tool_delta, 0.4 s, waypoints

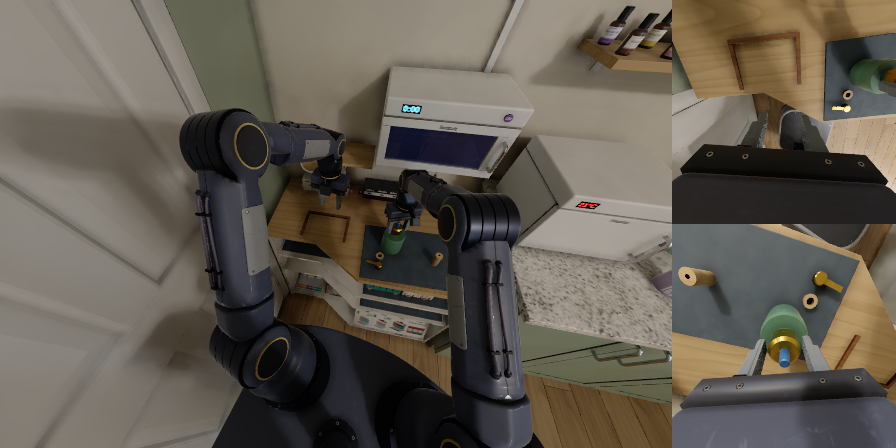R 223 656 493, 0 100 0, -99 0 -17, 51. L -18 554 521, 0 100 0, 93 0 -37, 46. Base. Camera 787, 0 79 62, 100 0 0

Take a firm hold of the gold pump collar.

R500499500500501424500 L500500500500500500500 B500500500
